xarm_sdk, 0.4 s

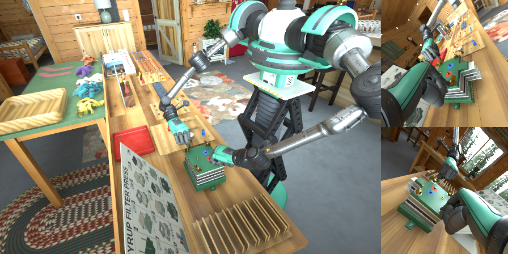R 470 12 114, -3 34 -94, -9 94 34, 0, tips 21 44 80, 18 43 122, 6 43 75, -10 40 66, -22 39 60. L 403 171 113, 11 -32 -94, -28 90 -34, 0, tips 21 -43 80, 18 -43 123, 7 -44 74, -10 -40 66, -22 -38 60. Base. Camera 735 661 719, -33 -74 -58, -90 44 -5
right.set_servo_cartesian([469.8, 11.9, 114.4, 160.1, 0.2, -174.7])
right.set_gripper_position(0)
right.move_thumb(21.0, 43.9, 80.3)
right.move_index(18.1, 42.8, 122.4)
right.move_middle(6.1, 43.3, 74.6)
right.move_ring(-10.2, 40.3, 65.9)
right.move_little(-22.2, 38.7, 59.5)
left.set_servo_cartesian([403.2, 171.2, 113.3, -160.1, 0.6, -162.3])
left.set_gripper_position(0)
left.move_thumb(21.0, -43.4, 80.5)
left.move_index(18.0, -43.2, 122.8)
left.move_middle(6.7, -43.8, 74.1)
left.move_ring(-9.7, -39.9, 66.4)
left.move_little(-22.1, -38.4, 59.8)
base.move(0.0, 0.0, 0.0)

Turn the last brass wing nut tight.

right.set_servo_cartesian([464.2, 36.0, 113.9, 160.0, 0.2, -174.5])
right.move_thumb(21.5, 43.9, 80.4)
right.move_index(17.2, 45.9, 123.1)
right.move_middle(6.1, 43.3, 74.5)
right.move_ring(-10.2, 39.6, 66.4)
right.move_little(-22.1, 38.6, 59.5)
left.set_servo_cartesian([405.9, 148.0, 114.0, -160.0, 0.7, -162.3])
left.move_thumb(21.6, -43.9, 80.1)
left.move_index(17.0, -47.4, 124.2)
left.move_middle(6.7, -43.8, 74.0)
left.move_ring(-10.0, -40.0, 66.7)
left.move_little(-22.3, -38.4, 60.3)
base.move(-0.1, 0.1, 0.0)
